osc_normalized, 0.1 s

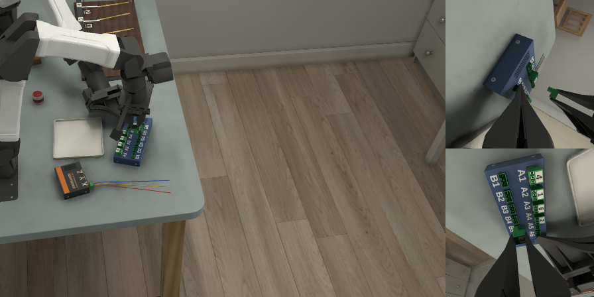R 401 -267 82, 10 26 -96, -94 34 -1, 14. L 396 -191 36, 30 -83 -47, 23 -41 88, 0. Camera 279 -1362 1248, 21 63 -75, 97 -22 9

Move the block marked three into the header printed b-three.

[0.001, -0.027, -0.030, -0.002, 0.010, 0.000, 0.89, 0.000, 0.000, 0.000, 0.000, 0.000, 0.000, 1.00]
